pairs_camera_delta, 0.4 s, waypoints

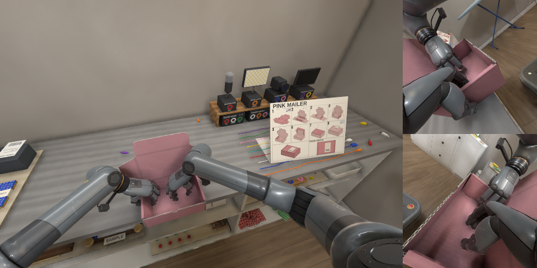R -82 254 712, 10 75 66, -97 23 -11, 33, tips 16 22 124, 26 71 125, 6 72 124, -15 72 121. L -218 276 686, 0 76 65, -96 18 -22, 25, tips 17 -27 122, 25 -68 124, 6 -68 123, -14 -68 121. Base. Camera 1475, 0 -76 -65

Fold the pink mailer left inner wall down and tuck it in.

R: position x=+5 y=+9 z=+5 rotation rx=-0.3 ry=+0.2 rz=-1.0 grip=+3 thumb thumb_x=+0 thumb_y=+0 thumb_z=+0 index index_x=+0 index_y=+6 index_z=+0 middle middle_x=+0 middle_y=+0 middle_z=+1 ring ring_x=+0 ring_y=+0 ring_z=+0 | L: position x=-4 y=+0 z=+0 rotation rx=+0.1 ry=+0.5 rz=-0.4 grip=-25 thumb thumb_x=+2 thumb_y=-23 thumb_z=-6 index index_x=-1 index_y=+14 index_z=-4 middle middle_x=+0 middle_y=+8 middle_z=-2 ring ring_x=+0 ring_y=+3 ring_z=-1 | base forward=+0 left=+0 turn_left=+0.0
